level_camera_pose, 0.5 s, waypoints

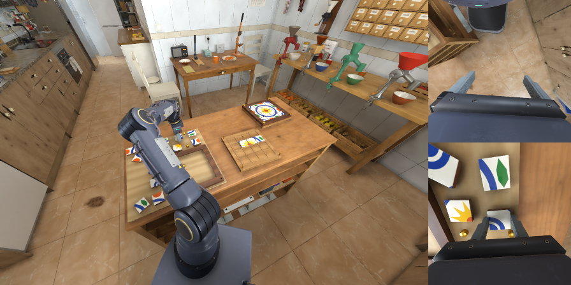R -228 640 648, 0 100 0, -41 0 91, 49. L -461 343 -176, 0 100 0, -20 0 -98, 110. Base. Head -79 47. Camera 666, 0 73 68, 100 0 0
R443660412500600500459500591049 L385586206500600500480500402110 B500500500 E500500

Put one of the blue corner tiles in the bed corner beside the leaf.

R445652412499600500459500591039
